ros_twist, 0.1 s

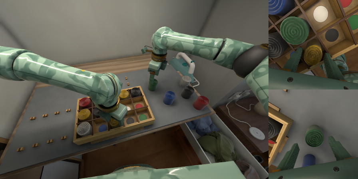R 535 -156 109, -1 0 -100, 82 -57 -1, 72. L 319 58 80, 0 0 -100, -57 -82 0, 53. Base. Camera 132 -7 493, 64 -6 -76, -9 -100 0

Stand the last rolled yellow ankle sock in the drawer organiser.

right_twist: {linear: {x: 0.000, y: 0.000, z: 0.000}, angular: {x: 0.00, y: 0.00, z: 0.00}}
right_gripper: {position: 0.072}
left_twist: {linear: {x: 0.000, y: 0.000, z: 0.000}, angular: {x: 0.00, y: 0.00, z: 0.00}}
left_gripper: {position: 0.063}
cmd_vel: {linear: {x: 0.000, y: 0.000}, angular: {z: 0.00}}
